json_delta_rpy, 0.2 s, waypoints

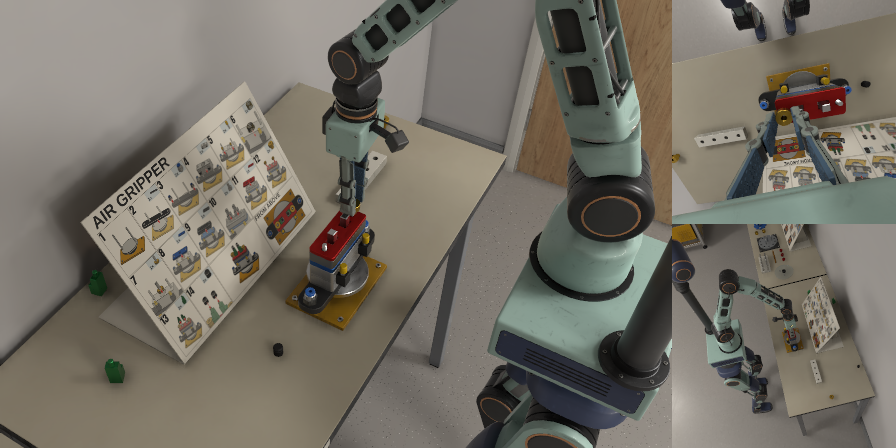R 412 -1 188, 0 0 -100, -7 100 0, 25. Base. Camera -3 801 1054, 34 -61 -72, -87 -50 1

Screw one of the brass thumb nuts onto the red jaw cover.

{"arm": {"position": {"x": -0.5, "y": -0.3, "z": -1.5}, "rotation": {"roll": 0.0, "pitch": -0.1, "yaw": -12.5}, "grip": 0.12}}
